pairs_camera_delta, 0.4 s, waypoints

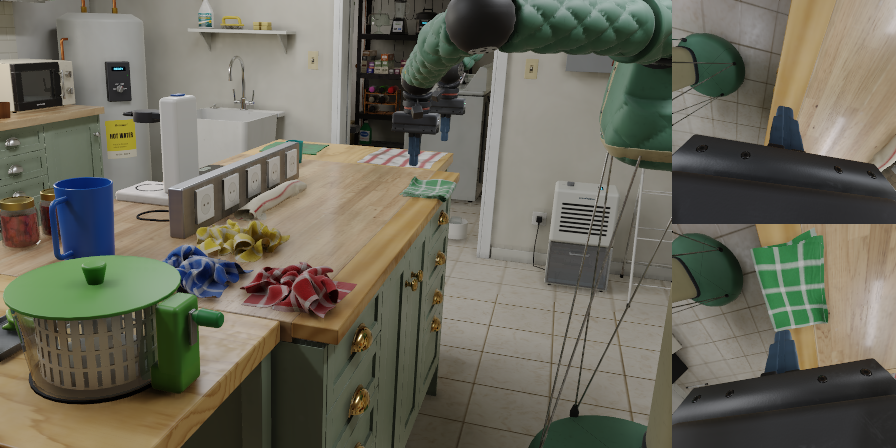R 341 -274 2083, -2 96 28, -95 -11 31, 0. L 198 -161 1684, -2 96 28, -95 -11 31, 0. Base. Camera 1400, 2 -96 -28

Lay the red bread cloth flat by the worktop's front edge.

R: position x=+1 y=+0 z=-1 | L: position x=+0 y=+0 z=+0 rotation rx=+0.1 ry=+0.0 rz=+0.0 | base forward=+3 left=+98 turn_left=-0.1
